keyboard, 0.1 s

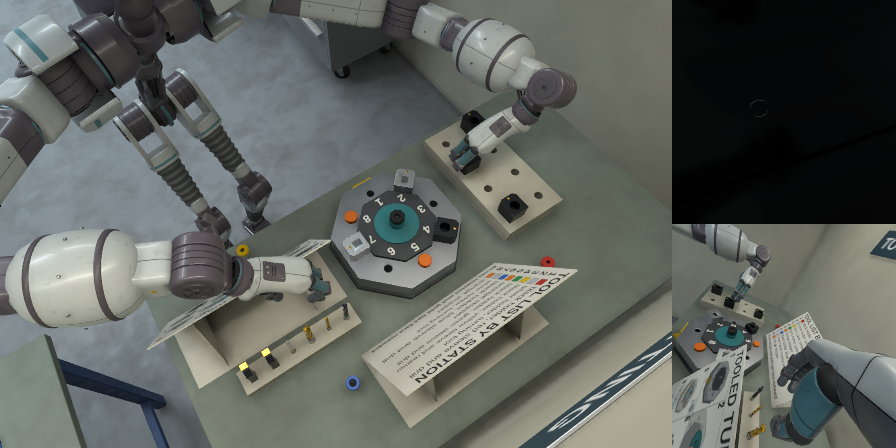R -141 874 306, 1 100 0, 100 -1 9, 46, tips 21 25 153, 34 91 155, 9 91 155. L 274 1016 724, -16 97 21, 79 0 61, 58, tips 21 -19 153, 34 -97 155, 9 -98 154. Base. Camera 1164, -6 89 46, 100 7 0

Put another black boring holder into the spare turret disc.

L> d3 f8 w7 e1 j1
